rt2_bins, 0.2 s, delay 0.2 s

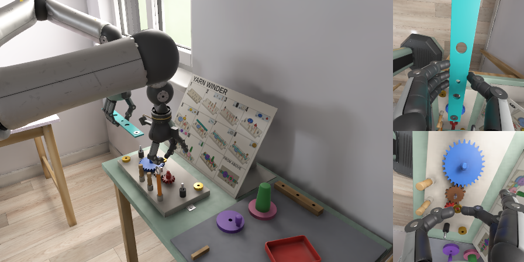R 536 -15 883, 0 2 -100, 90 43 1, 10, tips 0 -16 129, 23 83 143, 0 12 130, -23 88 140. L 494 286 915, -5 0 -100, 99 11 -5, 30, tips 0 24 145, 23 -23 146, 0 -23 146, -23 -24 146. Base. Camera 215 -770 1422, 45 76 -47, 86 -51 -1

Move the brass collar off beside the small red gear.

0 134 124 128 130 126 156 255 128 128 128 128 127 128 128 128 128 128 126 129 128 128 128 128 128 128 224 128 128 128 128 128 128 128 128 128 128 128 128 128 128 128
